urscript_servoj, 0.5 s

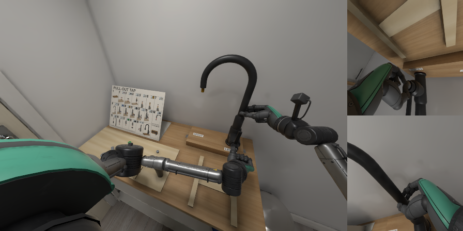R joints 44 19 -32 92 46 -43 66, 628 23 1034, 15 90 -40, 99 -16 1, 19, tips 22 32 123, 22 66 125, 5 64 125, -10 43 56, -22 42 51. L joints 47 26 -74 110 -8 -74 -72, 524 10 904, 98 19 0, -9 49 87, 0, tips 18 -38 106, 19 -56 107, 6 -43 74, -10 -40 66, -21 -39 60. Torso joints 270. Base. Head 32 31. Camera 118 48 1340, 67 46 -59, 53 -84 -5
servoj([0.7624, 0.3348, -0.5643, 1.6082, 0.8069, -0.7504, 1.1466]) # right
rq_move(205) # right
set_thumb([0.022, 0.032, 0.123]) # right
set_index([0.022, 0.066, 0.125]) # right
set_middle([0.005, 0.064, 0.125]) # right
set_ring([-0.010, 0.043, 0.056]) # right
set_little([-0.022, 0.042, 0.051]) # right
servoj([0.8156, 0.4542, -1.2965, 1.9274, -0.1350, -1.2832, -1.2636]) # left
rq_move(255) # left
set_thumb([0.018, -0.038, 0.106]) # left
set_index([0.019, -0.056, 0.107]) # left
set_middle([0.006, -0.043, 0.074]) # left
set_ring([-0.010, -0.040, 0.066]) # left
set_little([-0.021, -0.039, 0.060]) # left
set_torso([0.270])
set_base([0.000, 0.000, 0.0000])
set_head([0.5662, 0.5472])

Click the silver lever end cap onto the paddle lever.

servoj([0.7686, 0.3288, -0.5663, 1.5937, 0.8116, -0.7520, 1.1460]) # right
rq_move(244) # right
set_thumb([0.026, 0.066, 0.105]) # right
set_index([0.021, 0.046, 0.118]) # right
set_middle([0.006, 0.047, 0.117]) # right
set_little([-0.021, 0.042, 0.051]) # right
servoj([0.8398, 0.4607, -1.2735, 1.9022, -0.0986, -1.2562, -1.2844]) # left
set_thumb([0.018, -0.042, 0.104]) # left
set_index([0.019, -0.053, 0.105]) # left
set_middle([0.006, -0.043, 0.072]) # left
set_ring([-0.010, -0.040, 0.065]) # left
set_little([-0.021, -0.039, 0.059]) # left
set_base([0.000, 0.000, 0.0001])
